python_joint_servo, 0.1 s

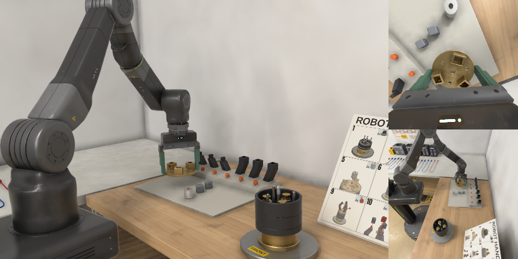R joints -16 50 83 0 47 -41, 585 82 66, 0 0 -100, -84 54 0, 103. Torso joints 529. Base. Camera -394 -896 466, 72 67 -19, 67 -74 -4
arm.servo_j([-0.278, 0.875, 1.450, -0.001, 0.816, -0.716])
arm.gripper.move(0.103)
torso.move(0.529)
base.move(0.000, 0.000, 0.000)

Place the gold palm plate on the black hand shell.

arm.servo_j([-0.226, 0.814, 1.495, -0.001, 0.833, -0.672])
arm.gripper.move(0.093)
